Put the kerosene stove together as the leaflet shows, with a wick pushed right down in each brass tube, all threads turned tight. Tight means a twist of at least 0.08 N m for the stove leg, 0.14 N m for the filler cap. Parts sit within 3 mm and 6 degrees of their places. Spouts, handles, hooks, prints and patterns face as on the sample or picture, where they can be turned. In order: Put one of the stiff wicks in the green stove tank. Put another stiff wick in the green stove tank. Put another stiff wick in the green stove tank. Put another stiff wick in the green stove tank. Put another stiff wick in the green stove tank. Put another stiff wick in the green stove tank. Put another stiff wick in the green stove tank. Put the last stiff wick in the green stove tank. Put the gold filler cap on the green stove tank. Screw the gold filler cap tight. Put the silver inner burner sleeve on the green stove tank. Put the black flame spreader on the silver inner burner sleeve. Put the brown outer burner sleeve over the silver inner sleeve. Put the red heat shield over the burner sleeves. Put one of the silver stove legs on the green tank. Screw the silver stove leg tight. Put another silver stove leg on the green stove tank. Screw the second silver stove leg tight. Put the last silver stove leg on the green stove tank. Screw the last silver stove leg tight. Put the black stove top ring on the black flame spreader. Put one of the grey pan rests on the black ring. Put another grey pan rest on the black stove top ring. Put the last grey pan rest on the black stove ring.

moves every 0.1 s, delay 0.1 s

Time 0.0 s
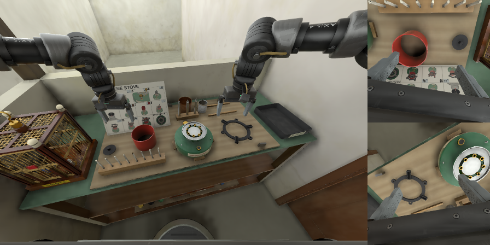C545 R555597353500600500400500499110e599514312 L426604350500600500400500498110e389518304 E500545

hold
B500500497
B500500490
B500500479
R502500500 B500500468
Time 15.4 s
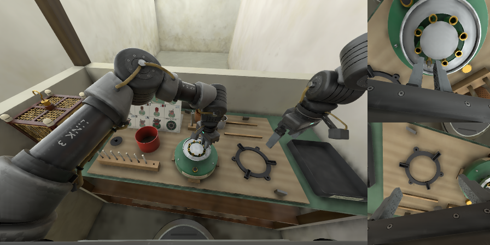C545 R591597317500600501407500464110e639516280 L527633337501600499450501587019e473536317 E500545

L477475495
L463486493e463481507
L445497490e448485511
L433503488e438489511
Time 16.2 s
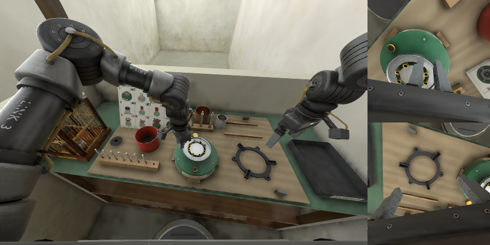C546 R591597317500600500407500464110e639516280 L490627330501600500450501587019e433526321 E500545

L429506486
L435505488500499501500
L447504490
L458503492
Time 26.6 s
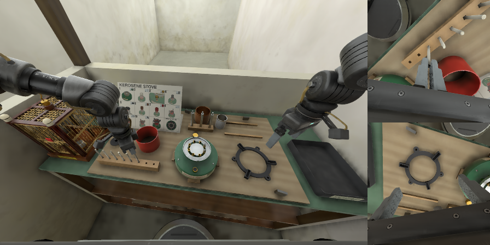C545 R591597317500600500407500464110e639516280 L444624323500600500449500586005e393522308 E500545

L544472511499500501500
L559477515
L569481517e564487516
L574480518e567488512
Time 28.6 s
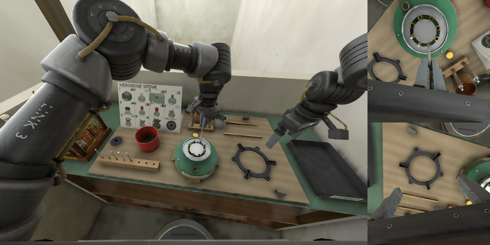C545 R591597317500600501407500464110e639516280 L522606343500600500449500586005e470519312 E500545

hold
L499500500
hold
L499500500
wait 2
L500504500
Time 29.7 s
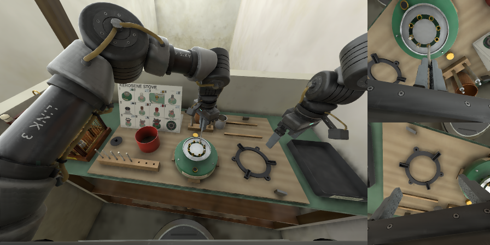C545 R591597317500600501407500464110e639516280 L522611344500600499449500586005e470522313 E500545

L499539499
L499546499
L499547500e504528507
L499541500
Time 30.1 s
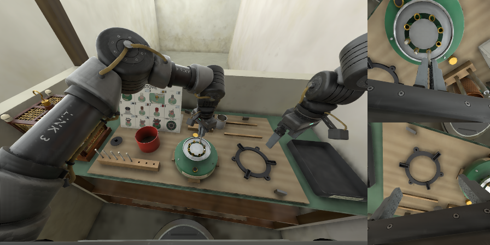C545 R591597317500600501407500464110e639516280 L522627344500600500449500586005e471532317 E500545

L499532499
L499523499e500521505
L499517499e499519505
L499511500
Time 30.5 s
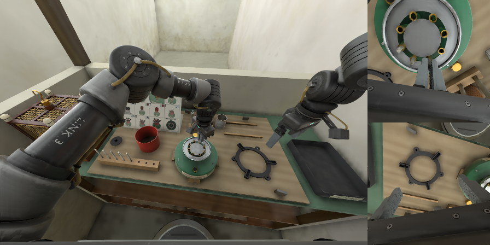C545 R591597317500600501407500464110e639516280 L522634344500600500449500586005e471539319 E500545

hold
hold
hold
hold
L499506500500500500514
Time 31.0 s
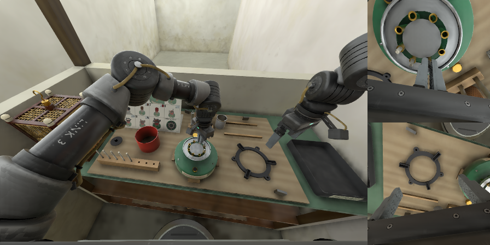C545 R591597317500600501407500464110e639516281 L522635344500600500449500586005e471540319 E500545

hold
hold
hold
L500495499
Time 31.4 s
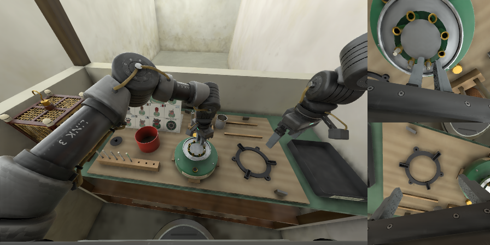C546 R591597317500600500407500464110e639516280 L522636343500600500449500586019e471541319 E500545

L500488499
L498479499
L494471499
L483472497
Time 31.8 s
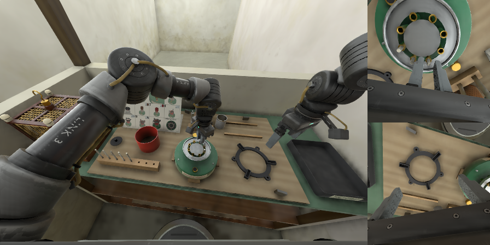C545 R591597317500600501407500464110e639516280 L521630343500600500449500586019e469536318 E500545

L470480494
L452493491e452485509
L437500488
L428504486499501500500
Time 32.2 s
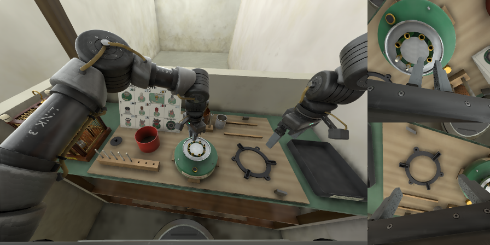C545 R591597317500600500407500464110e639516280 L505625340500600500449500586019e452529321 E500545

L425504485
L424505484e428494498
L425505485
L424505485
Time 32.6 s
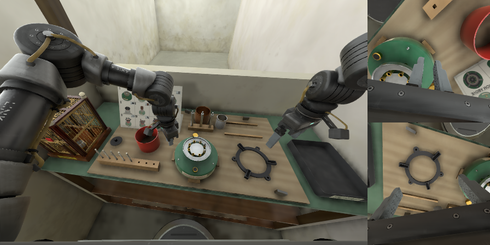C545 R591597317500600500407500464110e639516280 L473627333500600500450500587019e424527321 E500545

L423505485
L427504485500500500500e433499478
L431504486
L442503488
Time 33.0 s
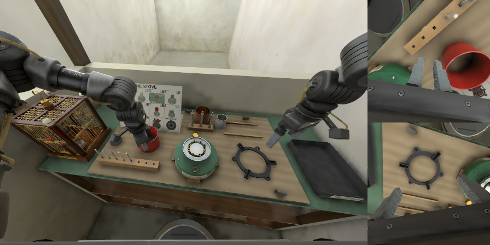C545 R591597317500600500407500464110e639515280 L446628327501600500450500587019e398528313 E500545

L453503490
L466502493
L477502496
L487501498
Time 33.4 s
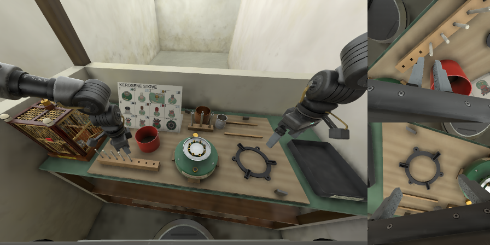C545 R591597317500600501407500464110e639515280 L434629324501600500450500587019e384529305 E500545

hold
hold
hold
hold
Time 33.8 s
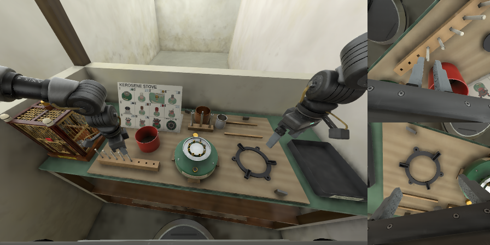C545 R591597317500600501407500464110e639515280 L432629324500600500450500587019e383530304 E500545

hold
hold
L501500499
hold
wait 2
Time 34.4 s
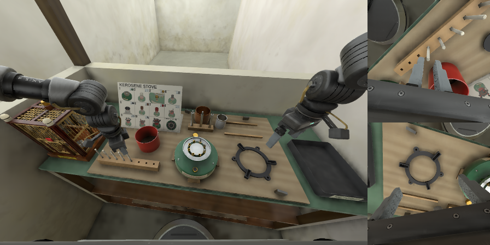C545 R591597317500600501407500464110e639515280 L433629324500600500450500587019e383530305 E500545

L500507500
L500514500
L500518500
L500515500500500500480
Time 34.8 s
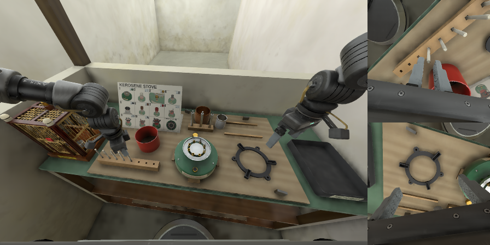C545 R591597317500600501407500464110e639515280 L433634324500600500450500587019e384533306 E500545

L499510499
hold
hold
L500500500
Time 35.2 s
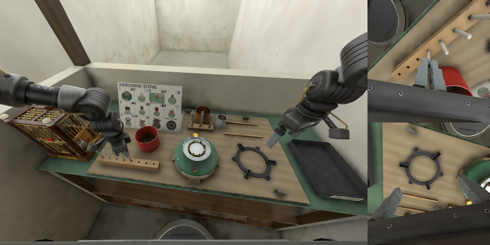C545 R591597317500600501407500464110e639515280 L433636324500600500450500587005e384535307 E500545

hold
L500499500
L500494500
L500486500
L500473500
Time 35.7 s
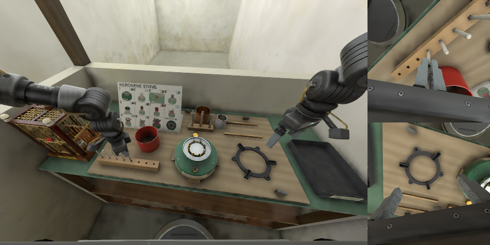C546 R591597317500600500407500464110e639515280 L433635324500600500450500587005e383533306 E500545

L502462500
L510459500
L520464499
L538473500
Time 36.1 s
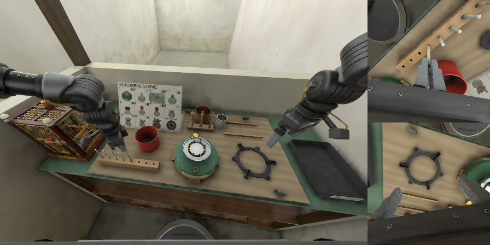C545 R591597317500600501407500464110e639515280 L435621324501600500450500587005e385524303 E500545

L552480500e545480518
L565484500
L570484500
L572484499
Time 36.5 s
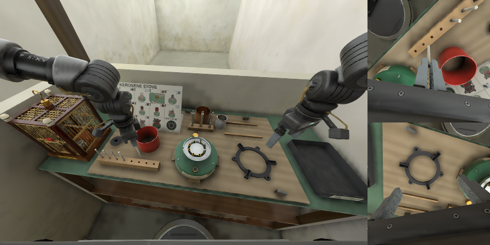C546 R591597317500600501407500464110e639515280 L455613324500600500450500587005e404517311 E500545

L572483499e566486512
L571483499
L571484499
L571485499
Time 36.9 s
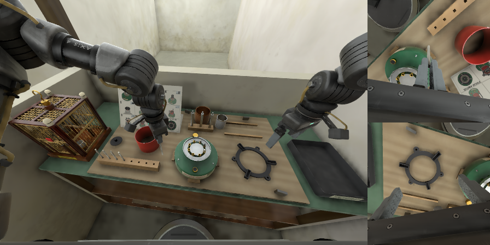C545 R591597317500600501407500464110e639516280 L482607324500600500450500587005e429513315 E500545

L571487499
L564489500e560496492
L555493499
L542500500
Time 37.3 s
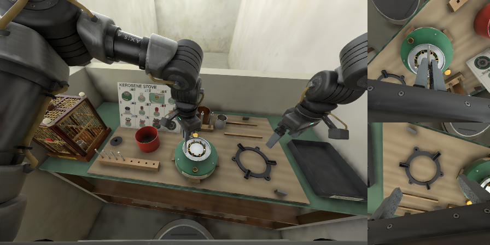C546 R591597317500600500407500464110e638515280 L508602324500600499450500587005e453512313 E500545

L531507499
L517512501
L507511501
L502507500
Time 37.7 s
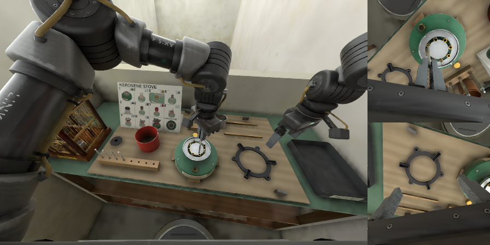C545 R591597317500600501407500464110e639515280 L519605325500600500450500587005e461515313 E500545

hold
hold
hold
hold
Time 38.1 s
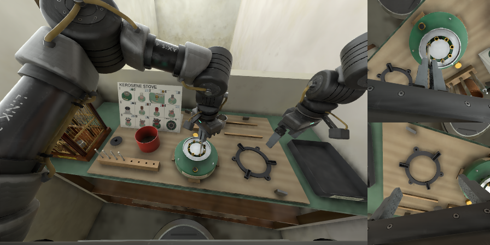C545 R591597317500600501407500464110e639515280 L520606325500600500450500587005e462515313 E500545

L499505501
L498510501
L499515500
L500519500
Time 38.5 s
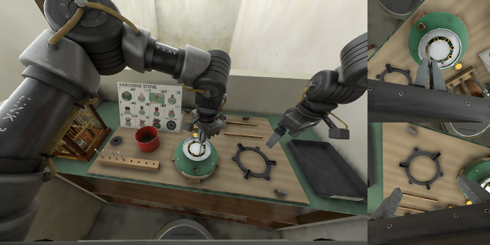C545 R591597317500600501407500464110e639515280 L520609325500600500450500587006e462518314 E500545

L500529500
L500539500e507524508
L500547500
L500546500
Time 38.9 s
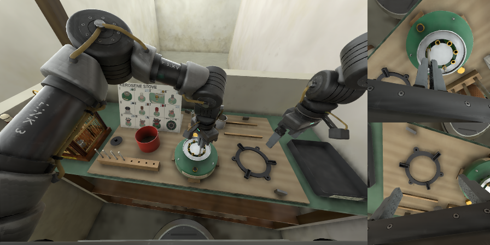C545 R591597317500600501407500464110e639515280 L520623325500600500450500587005e464525317 E500545

L500541500
L499532500
L499523500
L499517500
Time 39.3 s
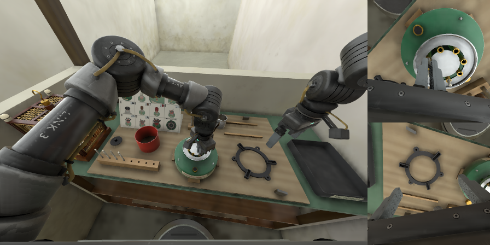C545 R591597317500600501407500464110e639515280 L520633325500600500450500587005e465534320 E500545

L500511501
hold
hold
hold
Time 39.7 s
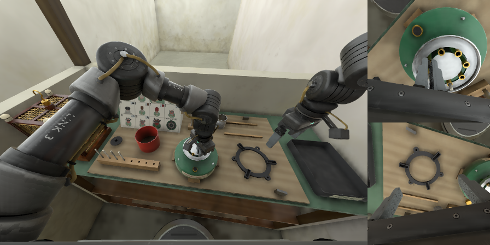C545 R591597317500600501407500464110e639515281 L520634325500600500450500587005e466536320 E500545

L499506500500500500514
hold
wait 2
L500498501
L500493500
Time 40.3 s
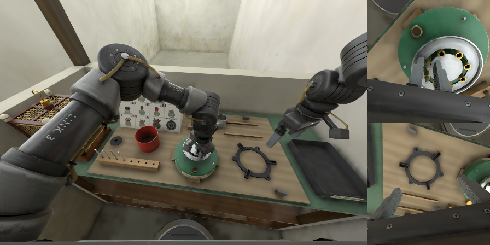C546 R591597317500600500407500464110e639515280 L520636324500600500450500587019e466536319 E500545

L499486500
L497477500e496480496
L492471500
L481474500
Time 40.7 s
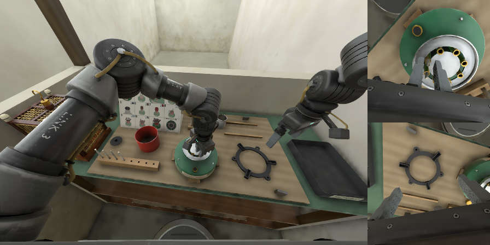C546 R591597317500600501407500464110e639515280 L519630325500600500450500587019e464530319 E500545

L467484500
L451495501
L438501503e445493507
L430504502
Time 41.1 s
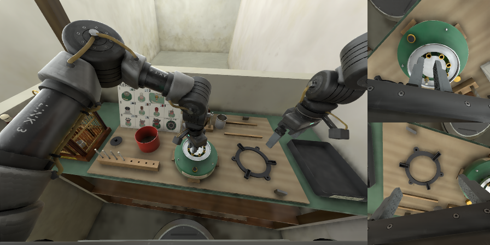C545 R591597317500600501407500464110e639516280 L505625325500600500450500587019e447526321 E500545

L428504501
L427504501
L427504501500500501500e435499492
L426504502e434498487
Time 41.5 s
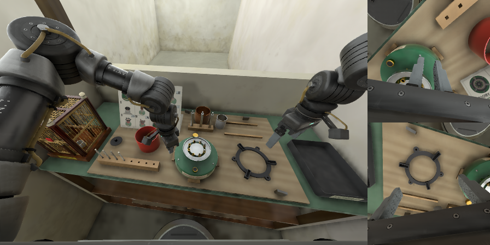C545 R591597317500600501407500464110e639516280 L478626325501600500450500587019e422526320 E500545

L426504501e434499482
L428504502e435503479
L428504501e438506475
L434504501e442512474
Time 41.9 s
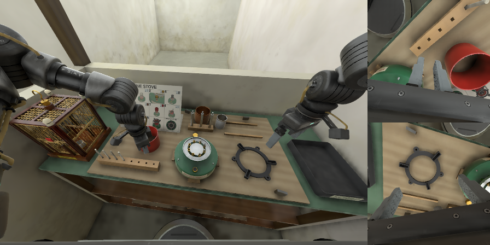C545 R591597317500600501407500464110e639516280 L450628325500600500450500587019e396526311 E500545

L441504501e446516473
L452503501
L462502501
L475501501
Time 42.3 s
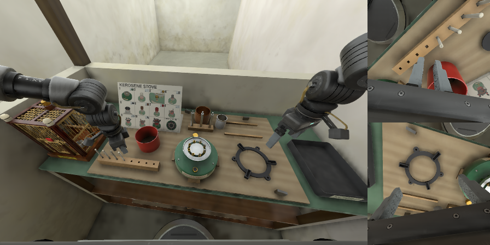C545 R591597317500600500407500464110e639515280 L429629325500600500450500587019e379531301 E500545

L485501501
L493500500
L497500500
hold
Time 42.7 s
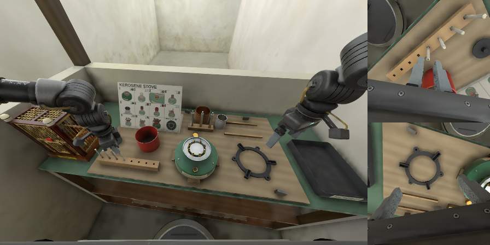C545 R591597317500600501407500464110e639515280 L423629325500600500450500587019e376532299 E500545

hold
hold
L501507499
L501514499
L501518499
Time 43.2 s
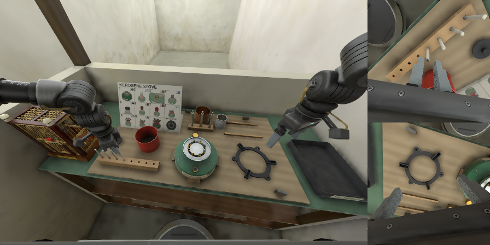C545 R591597317500600501407500464110e639515280 L423632325500600500450500587019e376533300 E500545

L501515500500499500480
L500509499
L500503499
hold
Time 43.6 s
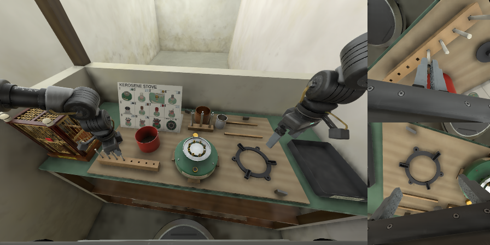C545 R591597317500600501407500464110e639515280 L423636325500600500449500586006e376536301 E500545

L500499499
L500493500
L500485500
L501471500
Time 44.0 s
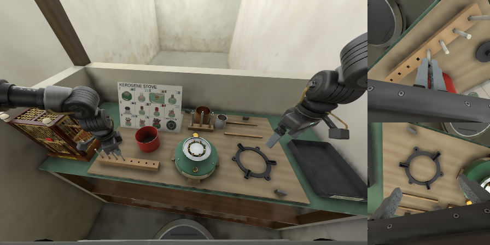C546 R591597317500600500407500464110e639515280 L423633325500600500449500586005e376535300 E500545

L503461500
L512459502
L523465505
L541475509
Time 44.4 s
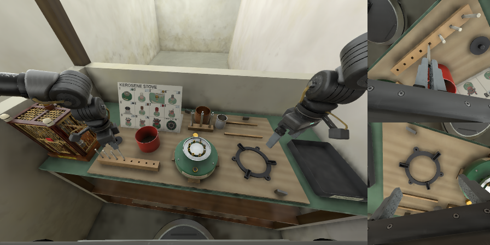C545 R591597317500600501407500464110e639515280 L429618326500600500449500586005e378526299 E500545

L556482512
L569486513
L573485514e564487529
L575485514e567486524
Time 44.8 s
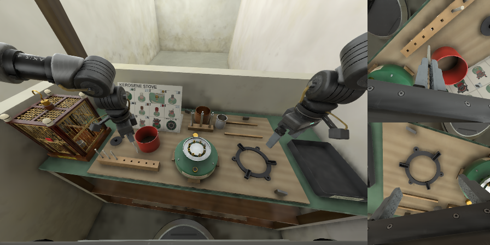C546 R591597317500600500407500464110e639515280 L451613331499600500449500586005e398520310 E500545

L573485514e567488519
L574485514e568492515
L574485514e569493510
L573486514
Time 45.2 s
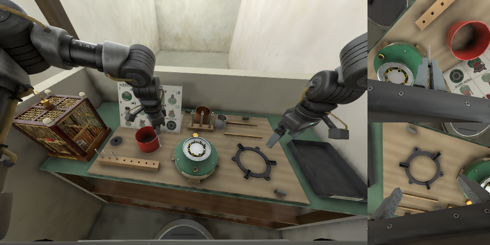C545 R591597317500600501407501464110e639515280 L479607337499600499449500586005e425517316 E500545

L572486514
L568487513
L560490511
L546498509
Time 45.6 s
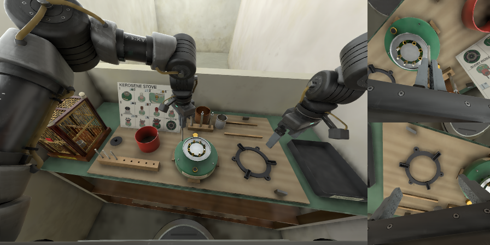C545 R591597317500600501407500464110e638515280 L507602343499600499449500586005e451517316 E500545

L534506507
L518511505
L508511503
L501507501e502501500
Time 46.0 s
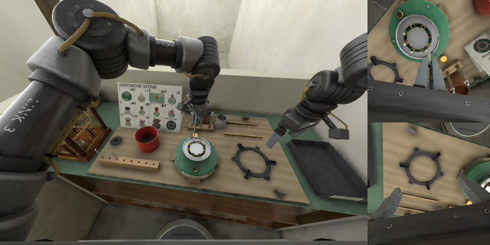C545 R591597317500600501407500464110e638515280 L514605344500600500449500586005e461520316 E500545

hold
hold
hold
L500500500
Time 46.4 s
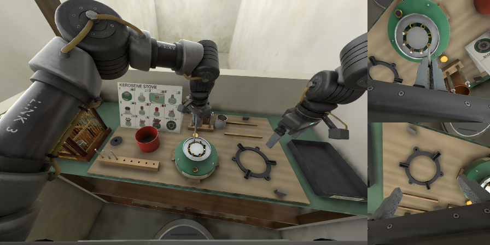C545 R591597317500600501407500464110e639516280 L514606344500600500449500586005e461520316 E500545

L500503500
L500507500
L500512500
L500516499
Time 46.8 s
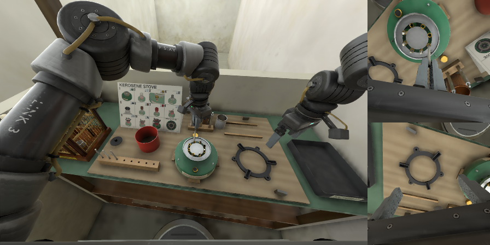C545 R591597317500600501407500464110e639516280 L515608344500600500449500586005e461521316 E500545

L500524500
L500534500
L500544500
L500548500
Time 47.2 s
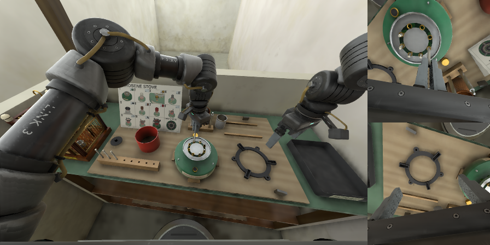C545 R591597317500600501407500464110e639516281 L515621345500600500449500586005e462529319 E500545

L499545500
L499538500
L500529500
L500521500e503513502
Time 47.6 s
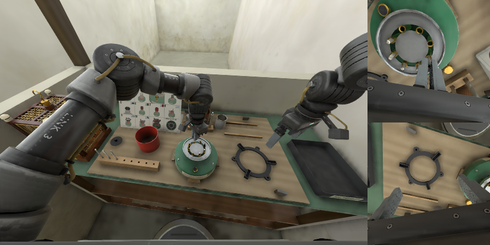C545 R591597317500600501407500464110e639516280 L515633344500600500449500586005e463538321 E500545

L500515500e504506500
Le502503500
hold
hold
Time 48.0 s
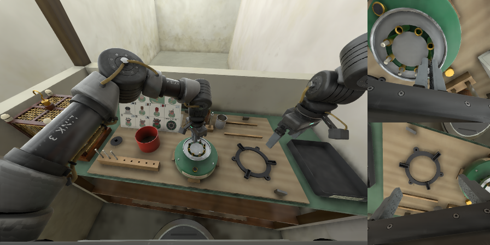C545 R591597317500600501407500464110e639516281 L515635345500600500449500586005e463539322 E500545

hold
L500506500499500500514
hold
hold
hold
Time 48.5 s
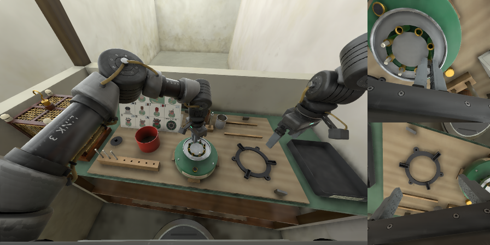C545 R591597317500600501407500464110e639516280 L515636344500600500449500586020e463540321 E500545

L499496500
L499489499
L497480499
L495472500
